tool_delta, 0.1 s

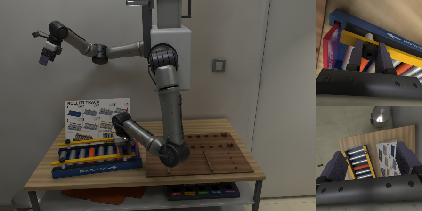R -590 271 1339, -50 87 -2, -3 0 100, 94. L -191 705 1132, 0 100 0, -92 0 -39, 27. Base. Camera 810, -1 37 93, 100 3 0

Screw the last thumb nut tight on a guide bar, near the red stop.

L500500500500500502497 B500500500
